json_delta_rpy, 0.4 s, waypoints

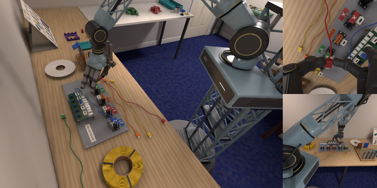R 717 -102 151, 0 1 -100, 55 83 1, 14, tips 0 -21 157, 30 99 174, 0 16 160, -30 108 170. Base. Camera 601 589 762, -14 -68 -72, -99 7 12

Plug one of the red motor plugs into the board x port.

{"arm": {"position": {"x": 97.0, "y": 129.2, "z": -8.5}, "rotation": {"roll": 0.4, "pitch": -0.7, "yaw": 8.8}, "grip": 0.00, "thumb": {"thumb_x": 0.0, "thumb_y": 2.2, "thumb_z": -1.0}, "index": {"index_x": 0.0, "index_y": 0.1, "index_z": -0.1}, "middle": {"middle_x": 0.0, "middle_y": -4.0, "middle_z": -2.0}, "ring": {"ring_x": 0.0, "ring_y": 2.0, "ring_z": -1.0}}}
